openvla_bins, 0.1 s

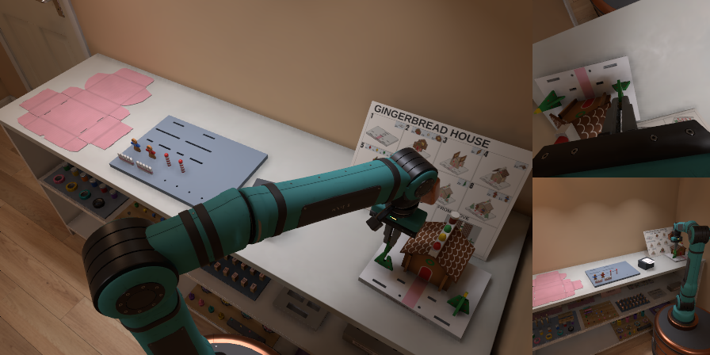R 296 147 990, 5 69 72, -78 -43 46, 5. Camera 959, -5 -69 -72

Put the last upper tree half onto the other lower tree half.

128 131 131 128 128 128 0
